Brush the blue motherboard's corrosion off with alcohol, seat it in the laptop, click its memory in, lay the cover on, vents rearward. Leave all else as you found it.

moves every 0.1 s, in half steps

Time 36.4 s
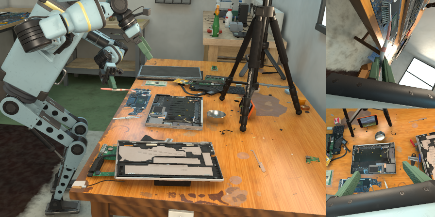C523 R493581566557582503505500400110e396559531 L448640623534549420536414463009e441622743

L519500513e503492518
L508500504e502498506
L481502487e495510484
L494500492e500502493
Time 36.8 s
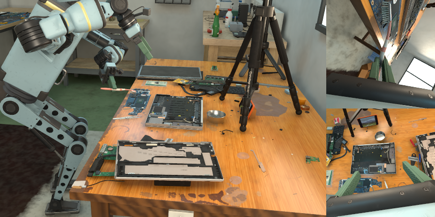C523 R493581566557582503505500400110e396559531 L448640623534549420536414463009e441622743

L524500505e505490511
L512502499e503496500
L481500484e496508481
L494500492e500502493
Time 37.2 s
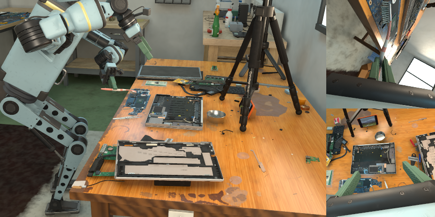C523 R493581566557582503505500400110e396558531 L449640622533549420536414463009e442622742

L523500508e504492512
L510502503e501498504
L479500488e497510485
L490500497e498504497
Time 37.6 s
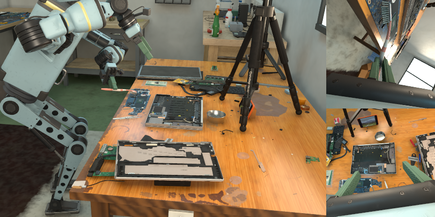C523 R493581566557582503505500400110e396559531 L449640621533549420536414463009e442622742

L519500513e503492518
L506500508e500498510
L478502494e495510489
L490502500e497504500
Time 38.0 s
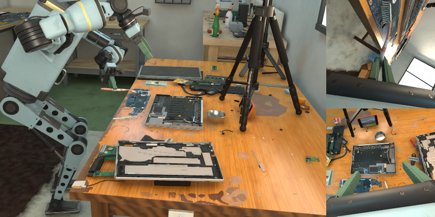C523 R493581566557582503505500400110e396559531 L448640622533549420536414463009e441622742

L518500514e504492519
L506500508e501498509
L477500492e495510489
L490500497e496504498
